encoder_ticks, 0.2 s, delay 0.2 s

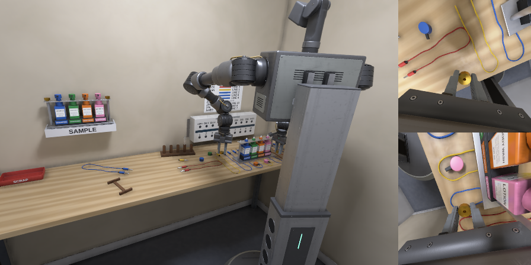R joints 75 15 -126 73 -48 -3 -141, 517 -190 873, -1 0 -100, 92 38 0, 27. L joints 77 33 -125 112 -54 -24 -34, 379 250 923, -1 1 -100, -32 -95 0, 26. Torso joints 948. Base. Camera -844 520 1477, 94 -9 -33, -8 -100 5
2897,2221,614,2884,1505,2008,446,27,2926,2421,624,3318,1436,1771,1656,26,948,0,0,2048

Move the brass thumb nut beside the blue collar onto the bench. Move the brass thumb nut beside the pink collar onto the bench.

2837,2188,594,2783,1550,2021,402,0,2826,2400,622,3193,1521,1749,1040,0,948,0,0,2048
